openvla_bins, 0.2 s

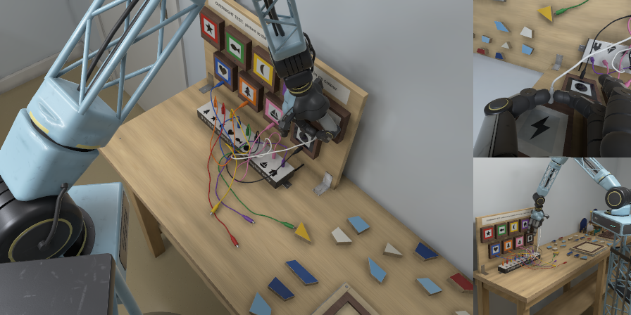R 216 -60 1183, 34 61 72, -69 -36 63, 4, tips 0 -15 158, 30 94 176, 0 12 161, -30 95 176. Base. Camera 1156, 0 -60 -80

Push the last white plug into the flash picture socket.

128 128 127 128 128 128 2 128 115 137 128 128 128 128 147 142 128 128 128 128 128 128
